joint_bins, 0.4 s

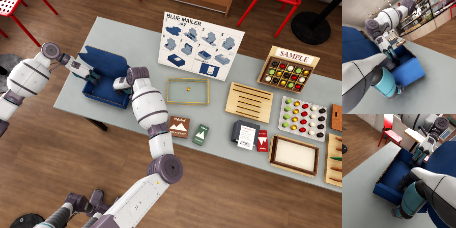R joints 69 27 -58 74 79 -73 -54, 749 -66 829, -2 -11 -99, 4 99 -11, 60, tips 21 17 153, 30 98 155, 6 99 154. L joints 58 25 -31 65 88 -83 -78, 761 146 834, -1 -25 -97, 2 97 -25, 13, tips 22 -43 151, 30 -76 154, 6 -77 153. Torso joints 519. Base. Camera 377 -411 1936, 29 6 -96, 29 -96 2

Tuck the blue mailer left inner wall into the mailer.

128 128 128 128 128 128 128 130 128 128 128 128 128 128 128 128 128 128 128 129 128 129 128 127 1 128 128 128 128 128 128 128 128 128 128 128 128 128
